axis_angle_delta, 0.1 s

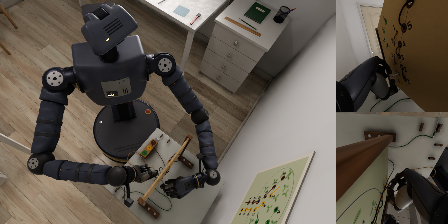R 508 96 850, -3 97 -23, -2 -23 -97, 0, tips 18 37 107, 20 51 108, 6 45 65, -10 42 57, -22 41 52. L 563 103 842, -25 -76 -60, -29 65 -70, 8, tips 18 -31 106, 18 -63 108, 6 -43 74, -10 -40 66, -22 -39 59. Base. Camera 645 14 1791, -40 20 -89, 28 96 9

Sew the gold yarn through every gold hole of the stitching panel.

right gripper: 0.0; thumb: 0.0 0.4 -0.2; index: 0.0 -0.4 -0.2; middle: 0.0 0.0 0.0; ring: 0.0 0.0 0.0; little: 0.1 -0.1 0.1
left position: 0.0 -0.1 0.2; gripper: 0.0; thumb: 0.0 -0.5 0.0; index: 0.0 0.5 -0.1; middle: 0.0 0.0 0.0; ring: 0.0 -0.1 -0.1; little: 0.1 -0.1 -0.1
base: 0.0 0.0 0.0
